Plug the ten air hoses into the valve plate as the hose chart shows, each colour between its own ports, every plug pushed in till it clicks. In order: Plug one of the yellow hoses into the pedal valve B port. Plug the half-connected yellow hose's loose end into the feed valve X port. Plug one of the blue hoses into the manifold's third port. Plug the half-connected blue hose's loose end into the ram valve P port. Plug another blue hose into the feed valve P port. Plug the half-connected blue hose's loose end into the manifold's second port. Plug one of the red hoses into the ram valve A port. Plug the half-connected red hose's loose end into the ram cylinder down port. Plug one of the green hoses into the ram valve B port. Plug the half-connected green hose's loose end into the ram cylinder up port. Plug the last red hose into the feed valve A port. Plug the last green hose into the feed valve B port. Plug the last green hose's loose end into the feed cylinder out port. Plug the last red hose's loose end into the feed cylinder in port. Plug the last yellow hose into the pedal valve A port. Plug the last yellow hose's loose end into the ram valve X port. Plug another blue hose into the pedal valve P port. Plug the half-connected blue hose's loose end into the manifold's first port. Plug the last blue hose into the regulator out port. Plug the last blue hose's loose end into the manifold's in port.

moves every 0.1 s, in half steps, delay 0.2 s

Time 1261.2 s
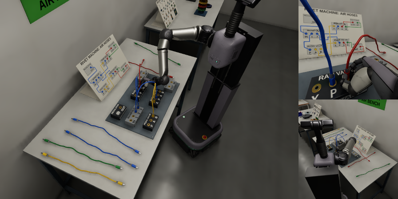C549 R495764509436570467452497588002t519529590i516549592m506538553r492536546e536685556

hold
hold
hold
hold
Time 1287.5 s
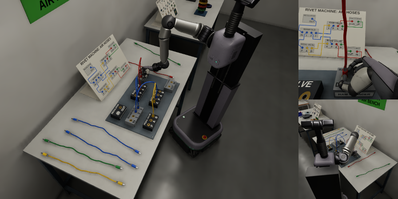C549 R498765541446570453431495572012t518522590i515557592m505537554r492535549e539666562

R520488514524500523500m500500504e501516459
R512492507m500499504r500500502
R507494504508500509500
Rm500500501r500500501
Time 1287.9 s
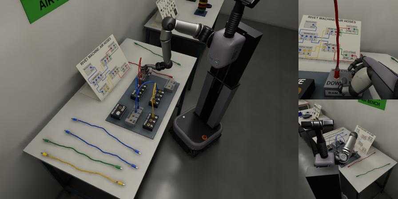C549 R502762545438568461432478570015t515520590i514559592m505537560r492534554e540668556

hold
hold
hold
R497478501501502498500
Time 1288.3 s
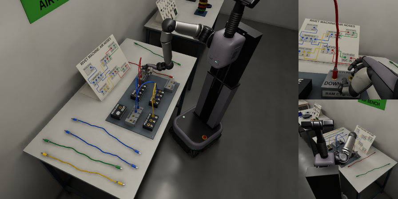C549 R502762545436567463433475570015t514520590i514559592m505537562r492534555e540668556

R491454504503506499500
R483422509504508498500
R478398510506512497500
R475378511506512497500
R472366512506514497500
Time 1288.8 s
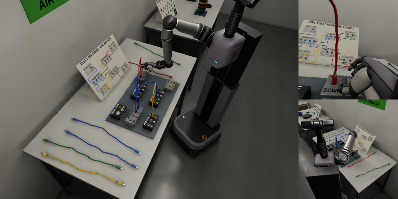C549 R499752547436569467435475572015t514520590i514559592m505537562r492534555e543658559

R471362513506516497500
R469360514506516497500
R471368513506514497500
R474376513506514497500
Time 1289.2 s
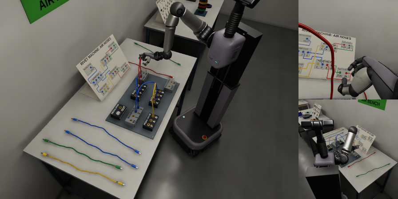C549 R494730549435571475441473576015t514520590i514559592m505537562r492534555e556639564

R478392510506512497500
R482410508505510499500
R488440505
hold
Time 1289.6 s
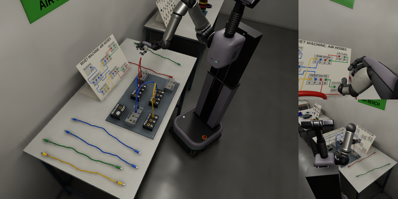C549 R490713551434573481446472579015t514520590i514559592m505537562r492534555e570628565

hold
hold
hold
hold
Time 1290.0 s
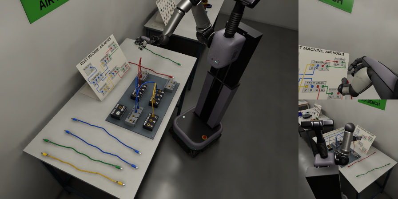C549 R489707552434573483447471580015t514520590i514559592m505537562r492534555e572627566

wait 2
B502502499
B504506498
B508510496
B511514494
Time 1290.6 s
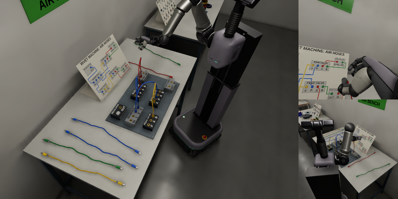C549 R489708552434573483447471580015t514520590i514559592m505537562r492534555e572627565

B515519492
B518523490
B521527489
B524531487
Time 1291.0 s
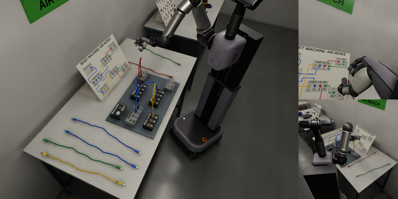C549 R489707546434573485449471581015t514520590i514559592m505537562r492534555e572627557

B527535486
B529538484
B532541483
B535544482
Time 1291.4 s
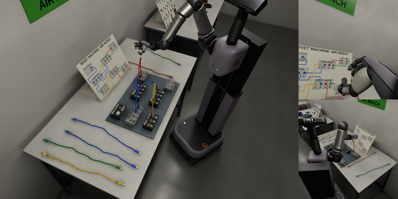C549 R488707534433573487452471583015t514520590i514559592m505537562r492534555e572627542

B537547480
B539549479
B541552478
B543554477
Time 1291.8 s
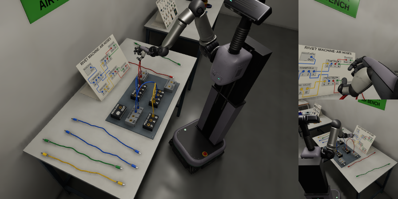C549 R487707518432573491457471585015t514520590i514559592m505537562r492534555e571627522

B545556476
B546558476
B547559476
B548560475
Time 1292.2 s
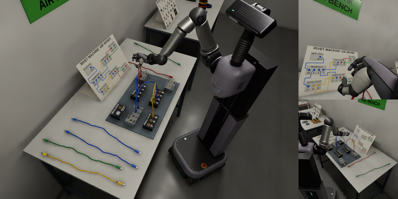C549 R484707502432573495462471588015t514520590i514559592m505537562r492534555e568627497

B549561474
B549561474
B549561474
B549561474
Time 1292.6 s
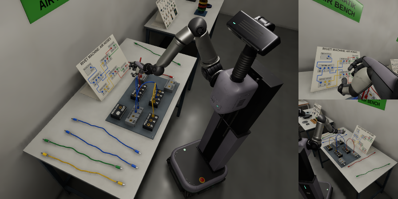C549 R480707482432573500469471590015t514520590i514559592m505537562r492534555e563627471

B548561474
B548560475
B547559476
B546558476
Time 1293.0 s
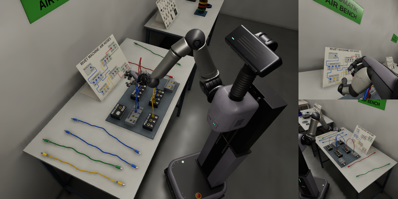C549 R473707459432573506476471593015t514520590i514559592m505537562r492534555e556627445

B545556476
B543554477
B541552478
B539550479
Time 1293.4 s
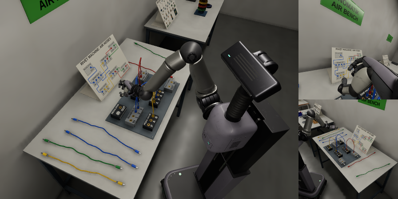C549 R467707443433573510482471594015t514520590i514559592m505537562r492534555e547627421

B538547480
B535544482
B532541483
B529538484
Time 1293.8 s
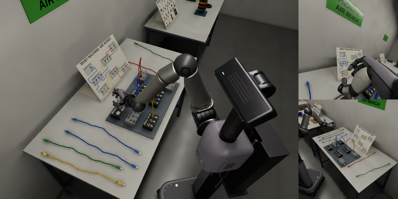C549 R459707426433573514488471595015t514520590i514559592m505537562r492534555e539627402

B527534485
B524531487
B521527489
B518523491
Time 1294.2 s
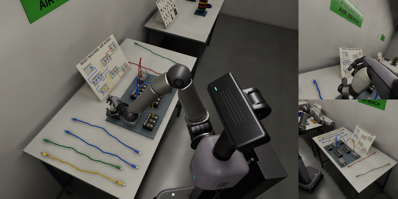C549 R454707417434573517492471595015t514520590i514559592m505537562r492534555e533627388

B515518492
B511514494
B507510496
B504506498
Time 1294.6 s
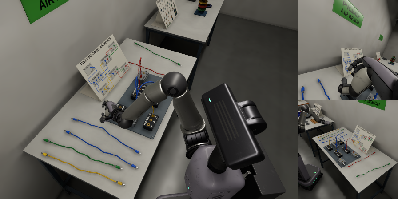C549 R450708410435573519494471595015t514520590i514559592m505537562r492534555e528627380

hold
hold
hold
R493510489500502493500
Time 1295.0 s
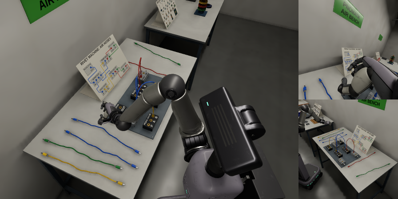C549 R449708409435573519495471595015t514520590i514559592m505537562r492534555e528627379

R485524475497504485500
R477546459494508474500
R477562452492512463500
R484574449488516454500
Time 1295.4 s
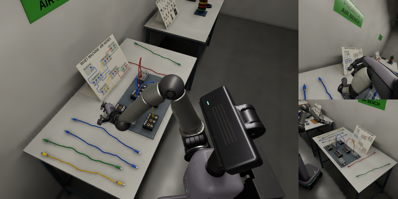C549 R448710407439576519495472596015t514520590i514559592m505537562r492534555e524628376

R493578448485520450500
R504576449480522447500
R512574451478524446500
R523570453477524445500
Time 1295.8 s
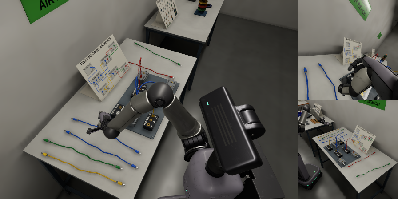C549 R446724398466592518499480598015t514520590i514559592m505537562r492534555e514635373

R527568453476522442500
R533564452475522444500
R534562453475524444500
R536560449476524446500
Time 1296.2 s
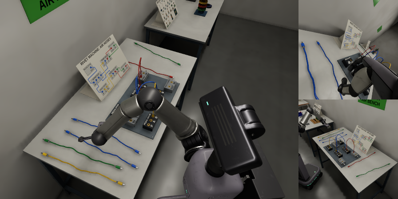C549 R450735392495599509507491599015t514520590i514559592m505537562r492534555e505644377

R537558448476524446500
R538558443476524446500
R539558442478524446500
R538558439482524448500
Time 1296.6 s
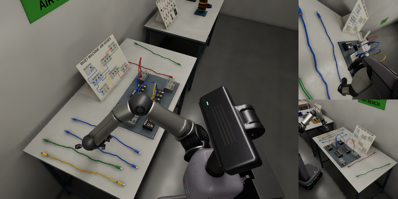C549 R457745383526596494520501598015t514520590i514559592m505537562r492534555e497656378

R538558439484524452500
R535552439487520458500
R533548447491518464500
R526538455494514471500
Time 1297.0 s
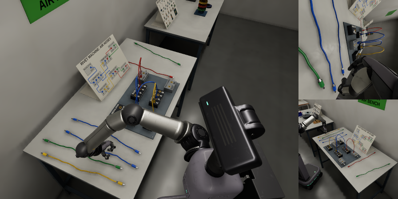C549 R465756372553581477535503594015t514520590i514559592m505537562r492534555e491672374

R523532465497510477500
R514518476
hold
hold
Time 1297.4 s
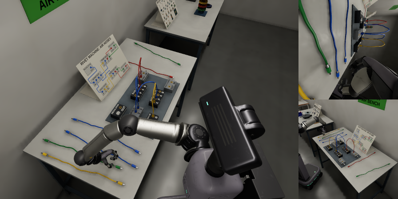C549 R468761365562573472541500591015t514520590i514559592m505537562r492534555e488682371

hold
hold
R505522503500494500500
R509544508500488500500
R513560510500484500500
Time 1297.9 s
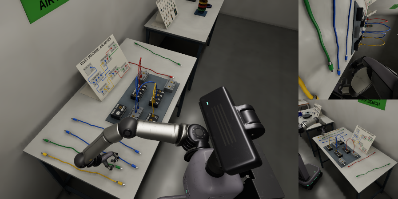C549 R469762365563572471541500591015t514520590i514559592m505537562r492534555e488682371

R511560509500484500500
R509554505
R505546503
R504538500
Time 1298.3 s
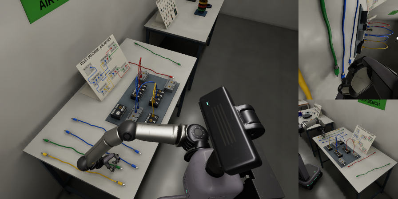C549 R471772367566572477533500594015t514520590i514559592m505537562r492534555e488689369

R503528499
hold
hold
R501504498
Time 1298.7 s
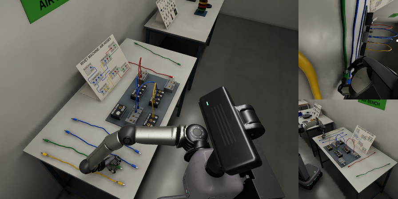C549 R471777367566572477533500594015t514520590i514559592m505537562r492534555e488694368

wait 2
Rt500499501
R503502499t501504501i501495500
R503498499
R501496498t501504500
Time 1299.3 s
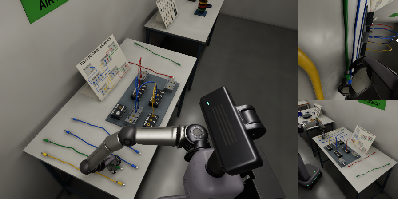C549 R471777367566572477533500594014t513521590i514559591m505537562r492534555e488694368

Ri501495500
Rt501502500i501495500
Ri500495500
Rt500502500i500495500
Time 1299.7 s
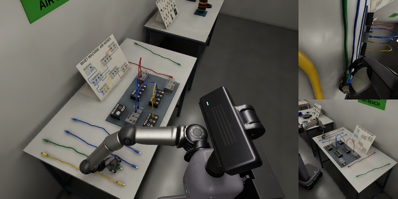C549 R471777367566572477533500594008t514524590i515553591m505537562r492534555e488693368

Ri499500500
Rt501507496i502492495m500500499r500500499
Rt502516491i504484489m500500497r500500498
Rt503523485i505479483r500500497
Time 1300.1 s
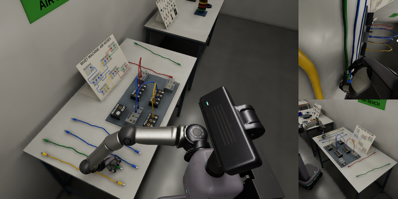C549 R471777367566572477533500594004t515526590i515550591m506537562r492534555e488693368

Rt502518489i503484489m500500497
Rt501514493i503487493m500500497r500500498
Rt500509496i501490495r500500498
R503494499m500500497r500500498
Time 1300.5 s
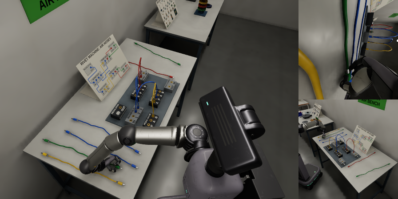C549 R471777367566572477533500594002t515528589i516548591m506537558r492534552e488693368

R503478499t500509495i502490494r500500498e498478499
R503456499497500501500e499454506
R503438499483500506500m500500498r500500498
R502428501467500513500
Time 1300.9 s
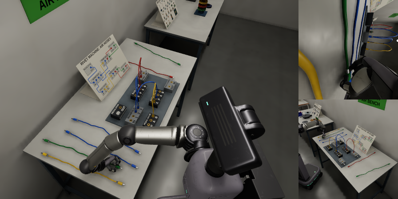C549 R471776367566572477533500594002t515528589i515548591m506537555r492534550e488690368

R502432501449500519500t501512494i503488492m500501498r500501498
R502440501440500523500t501515492i503485490
R503450499435500525500t502517490i504483488
R503458499435500525500t502520488i504481486r499501500
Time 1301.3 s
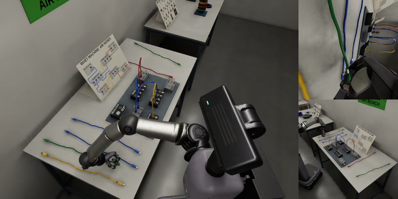C549 R471765367561571463532521592002t515528589i515548591m506537553r492534548e491675380

R503462499432500525500t503522486i505480484
R500464500432502525500t503523484i505479482r500501500
R500464500432502525500t503525483i506476481
R499462502433502524500t501522486i505478484r500501499
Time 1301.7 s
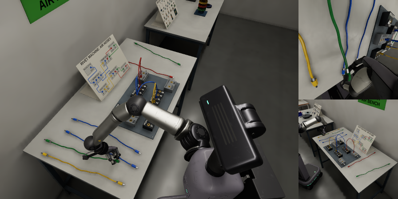C549 R470758366551560438526558577002t516528589i516548591m506538553r491535547e500670398

R499460502433502524500t500518490i504481488m500501498r500501498
R500458500435502525500t499514493i503485490
R500450500437504526500t500511494i503487491m500500499
R498438499440506523500m500500501r500500501
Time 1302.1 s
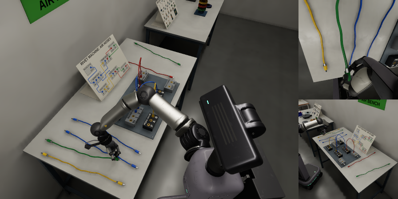C549 R470750366543535417515588544002t516529590i516548592m506539551r492537546e510674412

R496410500456508516500
R493386500473510510500
R492366502488514505500
R492358502495516501500e545470519
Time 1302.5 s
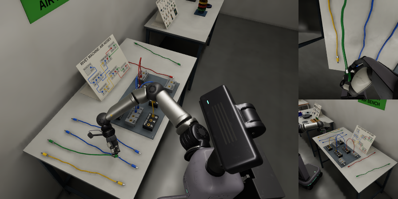C549 R469739366537516408506598519002t515528590i515548592m506539552r492537546e519676421

R492354502497518501500
R494356499498520499500t500515493i503484490m500499500
R499358497500522500500t501518490i504482487
R506360494500526500500t502520489i505480485
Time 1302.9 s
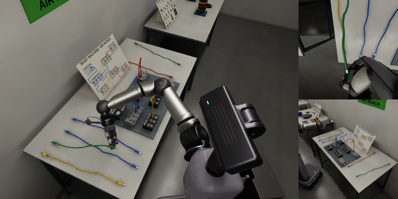C549 R467712366526513404507599515002t515528590i515548592m506538552r492537547e527671424

R512366491500530500500t501516492i504483488
R517370487500534500500t500512494i503487491e540510519
R525380485500540500500e539524520
R531388483500546500500e536532521
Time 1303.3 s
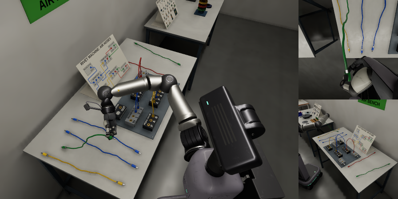C549 R467690365510513401509599514002t515528590i515548592m506538552r492537547e533669426

R536398482500550500500e537532519
R539406481500554500500e532530516
R543418481500558500500e529530514
R547428483498562499500
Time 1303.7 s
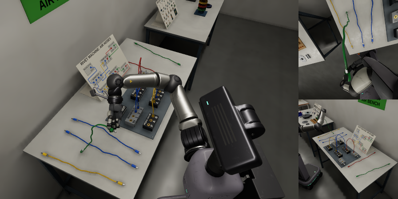C549 R471674363487513402512599512002t515528590i515548592m506538552r492537547e539674429

R550442485498564499500
R554452487499564502500
R554464490500566500500
R558474492500566500500
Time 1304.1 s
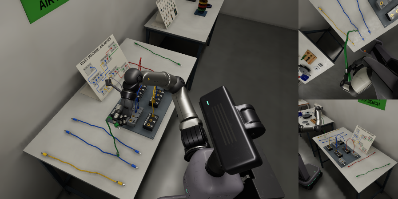C549 R479662361449513415515599506002t515528590i515548592m506538552r492537547e544678431

R560484496500566500500
R565492503500566500500
R572496516500564500500t500512495i503486491
R578498534498558499500t500515493i504484489
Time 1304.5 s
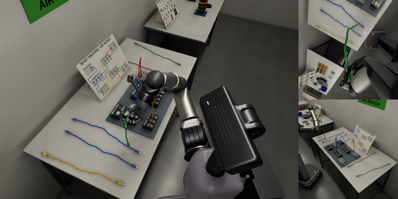C549 R486658361424513436516599501002t515528590i515548592m506538552r492537547e546678432

R582498554498550499500t500517491i504482487
R581500575499540497500t502520488i505480484
R574500587501528498500t502522486i505478481
R564500588501520498500t503524484i506477479
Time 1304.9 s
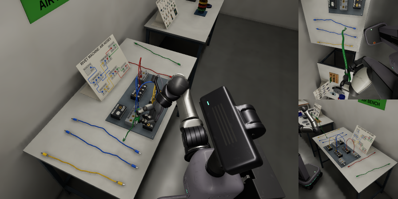C549 R499658368408512464515599495002t515528590i515548592m506538552r492537547e549682433

R551500567501514498500t503525483i506476478e525536505
R538500543502514497500
R521500519502510497500
hold
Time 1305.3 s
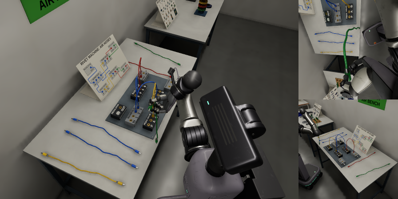C549 R510658382404512475514599493001t515529590i516548592m506538552r492537547e553689433

Rt502521487i505478481
Rt501517490i504481485m500501499r500500499
R499500497t500513494i503484489
Rt500511495i503486490
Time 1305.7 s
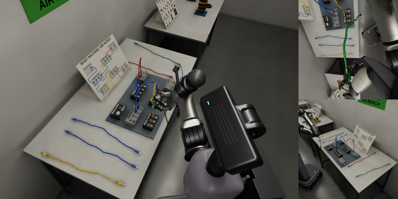C549 R511658384403513479515599493001t515529590i516548592m506538552r492537547e553689433

hold
hold
Rm500499501r500500501
hold
